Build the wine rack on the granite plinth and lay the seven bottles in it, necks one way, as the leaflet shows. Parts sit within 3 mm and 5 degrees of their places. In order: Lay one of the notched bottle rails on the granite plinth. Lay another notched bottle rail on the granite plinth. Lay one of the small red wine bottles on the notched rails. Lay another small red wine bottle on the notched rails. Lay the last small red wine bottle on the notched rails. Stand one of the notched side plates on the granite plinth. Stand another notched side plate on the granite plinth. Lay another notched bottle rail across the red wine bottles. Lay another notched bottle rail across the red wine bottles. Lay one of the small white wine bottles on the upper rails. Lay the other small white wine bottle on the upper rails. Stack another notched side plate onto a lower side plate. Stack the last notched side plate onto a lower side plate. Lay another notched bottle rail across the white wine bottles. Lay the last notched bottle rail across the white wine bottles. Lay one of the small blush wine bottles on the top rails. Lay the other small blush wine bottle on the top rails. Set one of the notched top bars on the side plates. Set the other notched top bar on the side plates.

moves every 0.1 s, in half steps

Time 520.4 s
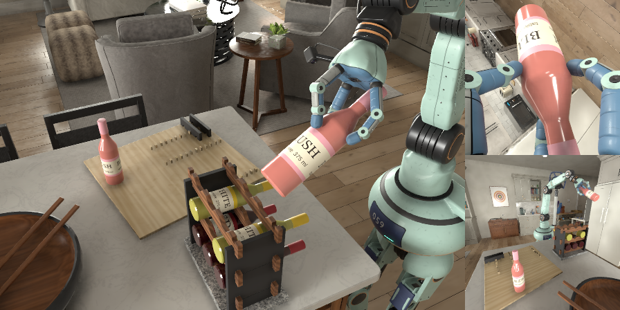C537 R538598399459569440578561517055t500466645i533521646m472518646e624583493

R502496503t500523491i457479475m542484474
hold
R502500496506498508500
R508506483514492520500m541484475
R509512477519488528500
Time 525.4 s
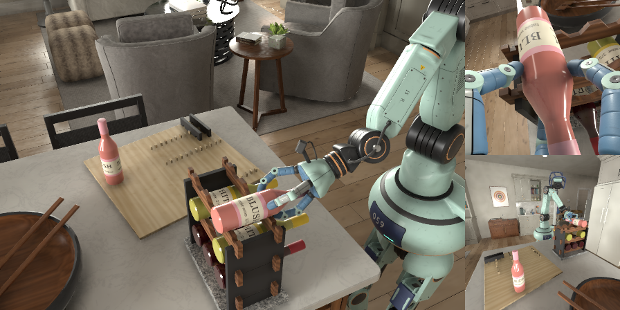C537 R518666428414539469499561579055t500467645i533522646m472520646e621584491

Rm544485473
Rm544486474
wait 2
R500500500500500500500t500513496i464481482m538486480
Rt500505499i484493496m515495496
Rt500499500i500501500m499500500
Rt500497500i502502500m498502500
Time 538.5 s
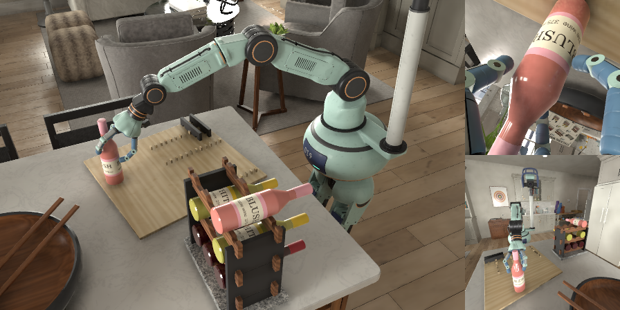C537 R397704531438576482538509408075t500455647i540523647m460523647e516633568

Rt500505500i496497500m504498500
Rt500505500i495498500m504498500
Rt500505500i495498500m504498500
Rt500500499i499500500m504497500
Rt500499500m504497500
Rm504497500
Rt500508499i491494498m507496498
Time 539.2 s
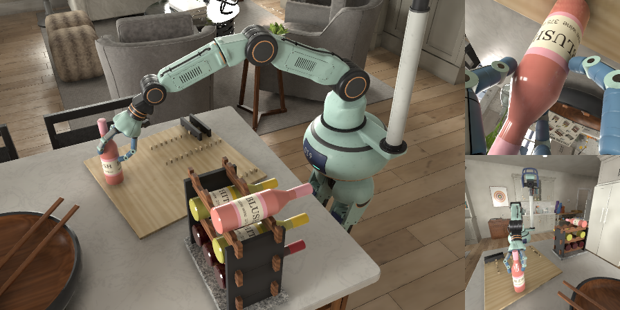C537 R397704531438576482538509408065t500458647i537521647m467518647e516633568

R500500500t500521494i474485491m523487491
Rt500533488i462478481m537479480
R500496500t500535485i459476477m540477476
R499484498
R497470499t500533486i461475478m538477476
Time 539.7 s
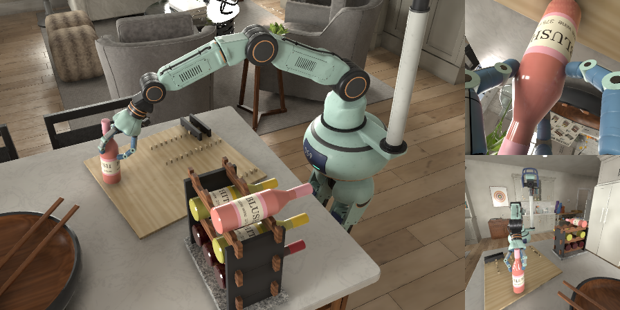C537 R397702531439577482538508408054t500462646i528520645m474520646e516632568

R496464501i466475480m535475476
R498462501i470476482m531473478
R503468501m530472478
hold
Ri471476483m529471478
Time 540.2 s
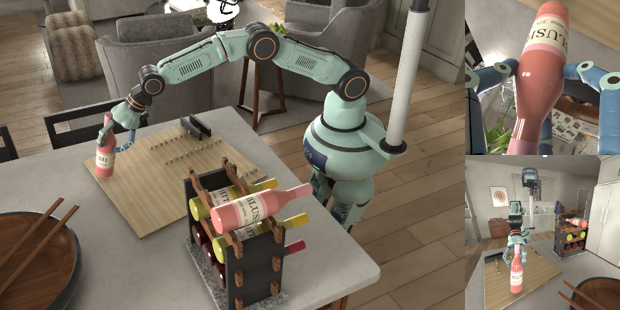C537 R397697531438576482538509408053t500461646i527520645m475520646e517630568

hold
R501492502
R503472501
R503446501i473476484m529471478
R507420500499500503500
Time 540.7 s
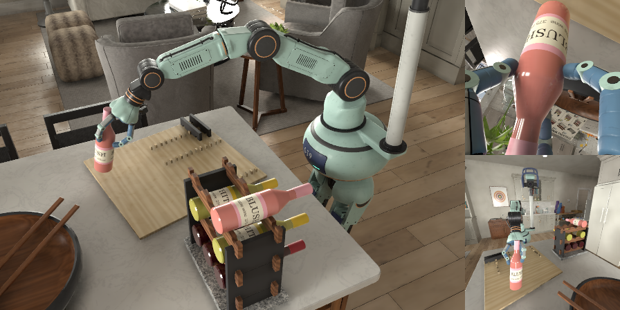C537 R397690531438576482538509408053t500461646i527519645m475519646e518629569

R509402499499498503500m528470478
R512392496498494504500
R517390496499492506500
R523388494500492507500i474477485m527470478
R529388490498490508500
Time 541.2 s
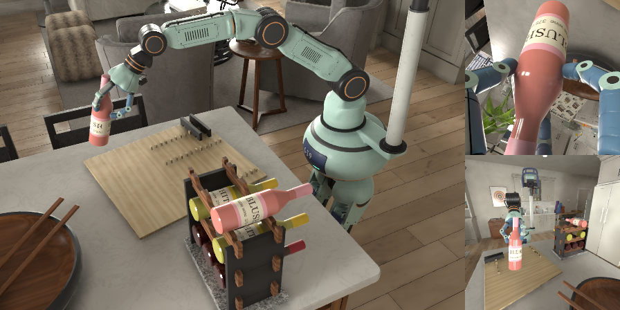C537 R401661530436573477543510410053t500460646i527518645m474518646e524620570

R535392488497486509500i475477486
R538396488498484511500
R544396487499480513500t500536485i476477486m526470478
R552400484497478514500
R558404479499476516500
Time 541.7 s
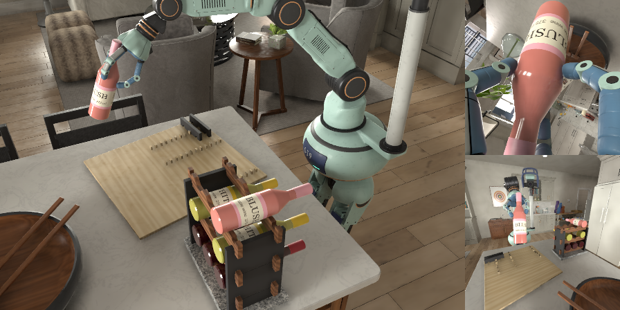C537 R413634525433565464557513419053t500460646i527518645m474518646e535606574

R565412475500476517500i477477487m526469479
R571422466498474518500
R576434455501474519500
R580446447501474519500i478477488m525469479
R583456441501474519500
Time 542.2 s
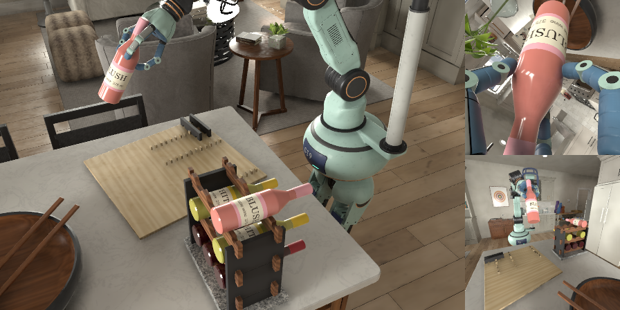C537 R433616513434554448571524434053t500460646i527518645m474517646e553593577

R583462438502474520500i479477488m525468479
R582468436504474519500
R584474432504476519500
R584480432504478519500i480477488m524468479
R585484429505476518500
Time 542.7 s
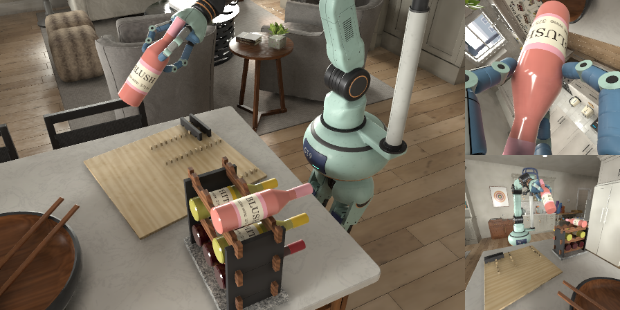C537 R453609496437545437578538450054t500459646i527518645m474517646e569587579

R583486431505478518500
R580490430506478520500
R581492427506478520500i481477489
R583494426505480518500
R581494427505482518500
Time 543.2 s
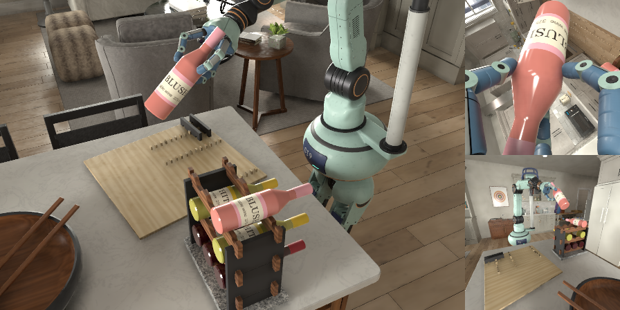C537 R475608477443539428578554468054t500459646i527518645m474517646e577585579

R583496426508482519500i482476488
R582498424508480519500
R582500424509480520500
R582502424509482520500i483475489m524469480
R581502427509480523500
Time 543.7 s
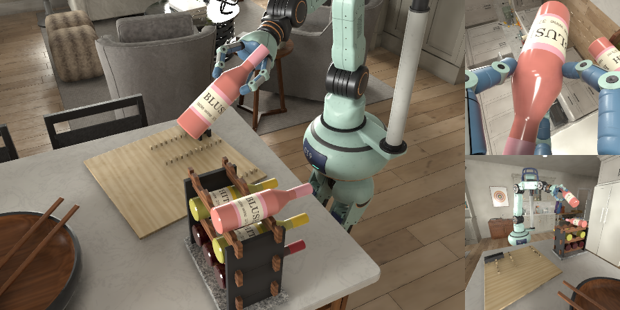C537 R498608456449537422571569486054t500459646i527518645m474517646e580585576

R581504427510478525500
R579506428513480525500
R576506431514480527500
R569508438515478529500
R561510448515480529500i484474489
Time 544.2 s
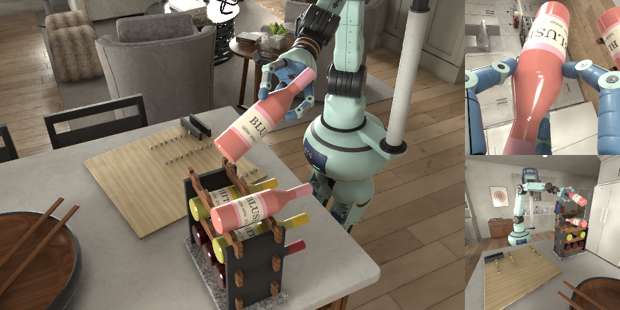C537 R520611435457536418551586511054t500459646i528517645m474517646e581586569

R551512458516482530500
R542512466518482529500
R532514476518482529500
R525512483519484531500
R516516491519486531500
